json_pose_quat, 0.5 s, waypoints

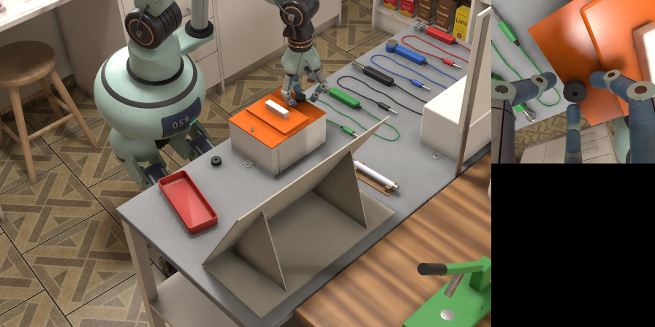R 404 119 112, 1 0 -100, -85 -52 0, 44, tips 0 -30 146, 26 15 146, -25 15 146. Base. Camera 1427 -918 1218, -57 47 -67, 68 73 -7
{"arm": {"position": [0.404, 0.119, 0.112], "rotation": [0.000, -0.873, 0.488, -0.004], "gripper": 0.044, "thumb": [0.000, -0.030, 0.146], "index": [0.026, 0.015, 0.146], "middle": [-0.025, 0.015, 0.146]}, "base": [0.000, 0.000, 0.000]}

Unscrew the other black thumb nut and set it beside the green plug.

{"arm": {"position": [0.404, 0.118, 0.112], "rotation": [0.001, -0.954, 0.301, -0.004], "gripper": 0.023, "thumb": [0.000, -0.022, 0.145], "index": [0.017, 0.010, 0.145], "middle": [-0.017, 0.010, 0.145]}}
